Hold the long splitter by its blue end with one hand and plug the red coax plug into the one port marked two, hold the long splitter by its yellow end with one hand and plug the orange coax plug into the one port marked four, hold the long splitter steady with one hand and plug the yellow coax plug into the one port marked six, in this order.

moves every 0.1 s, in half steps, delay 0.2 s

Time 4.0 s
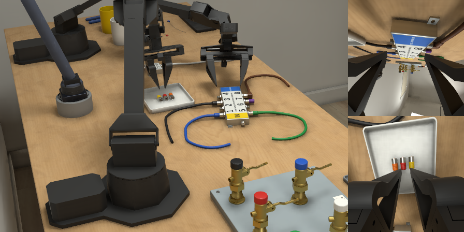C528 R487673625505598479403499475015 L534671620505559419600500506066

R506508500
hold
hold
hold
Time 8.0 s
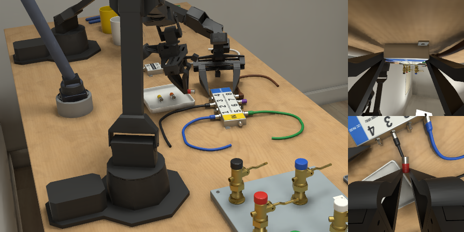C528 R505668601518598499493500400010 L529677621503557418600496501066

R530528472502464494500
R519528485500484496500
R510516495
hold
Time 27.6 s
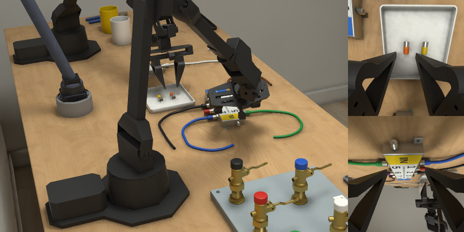C528 R531671586483569571403498478066 L492674625510596474403503475025

R504496504
hold
hold
hold
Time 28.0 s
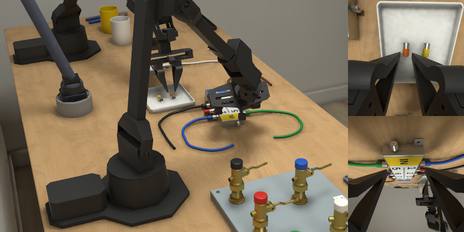C528 R532671586483569571403498478066 L492676625510596475403504475020

hold
R508506504 L502498498496498498500
R512516505502500496500 L504506500496496500500
R514526505502498496500 L504512502496498500500
R514528505502492496500 L504514502
R512522505502484498500
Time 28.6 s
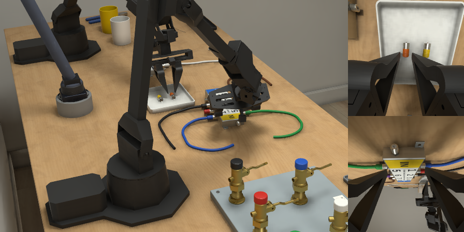C528 R532674587483569571403499477066 L492677625510596474403503474020

R510510505502478498500
R508500504502476498500
R508496502502478498500
R508494502502484498500
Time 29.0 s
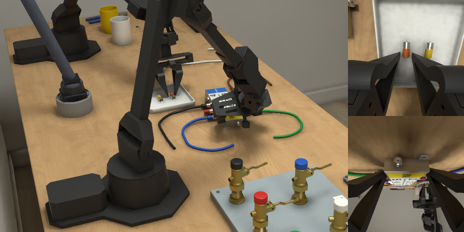C528 R532677587476569568405499468066 L492679625510596474403503474020

hold
hold
hold
hold
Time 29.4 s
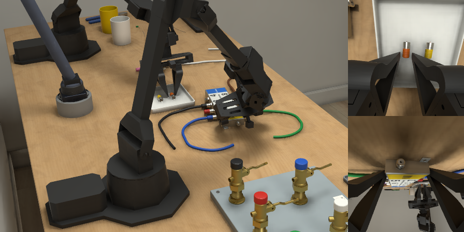C528 R532678586471569567408499461066 L492679625510596474403503474020

L502494498498500498480
hold
hold
hold
hold
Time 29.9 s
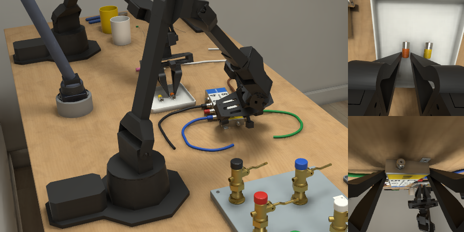C528 R532678586471569567408499461066 L492679625510596474404503474011

hold
L504474498498500496500
L508436492492500494500
L511404491493510488500
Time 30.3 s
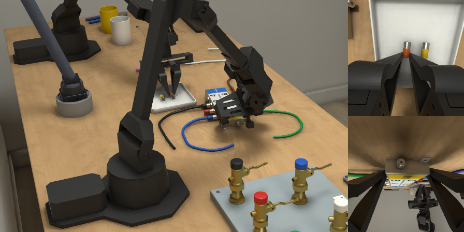C528 R532678586471569567408499461066 L492679625510596474403503474010

L511380487493528482500
L513382483498558472500
L513418481504586466500
L513450481512608463500
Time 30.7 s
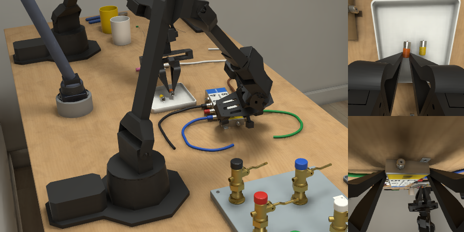C528 R532678586471569567408499461066 L492673625510596474401507487010

L515458481512618459500
L515466481514622457500
L515474481516622457500
L515478481518624457500
